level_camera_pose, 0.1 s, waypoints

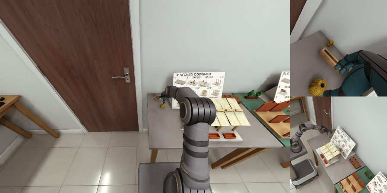R 150 585 588, 0 100 0, -1 0 100, 47, tips 13 10 104, 20 69 105, 5 69 105. Base. Camera 663, 0 68 74, 100 0 0
R537646397500600500499500600047t500500500i500500500m500500500 B500500500

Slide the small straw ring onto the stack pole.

R538654397500600500499500600047 B500501500
